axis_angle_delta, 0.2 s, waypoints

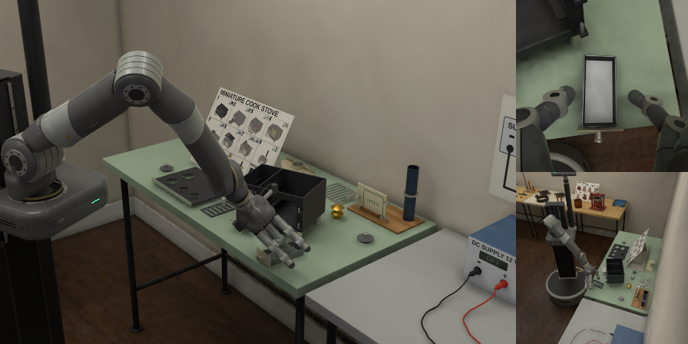R 542 410 55, 33 45 -83, 86 -50 7, 74, tips 0 -49 176, 30 125 157, 0 48 178, -30 122 160. Base. Camera 1370 -1131 1057, -46 79 -41, 87 50 0

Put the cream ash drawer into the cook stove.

position: -0.1 0.1 -1.7; gripper: 7.4; thumb: 0.0 0.0 0.0; index: 0.0 0.0 0.0; middle: 0.0 0.0 0.0; ring: 0.0 0.4 -0.4
base: 0.0 0.0 0.0
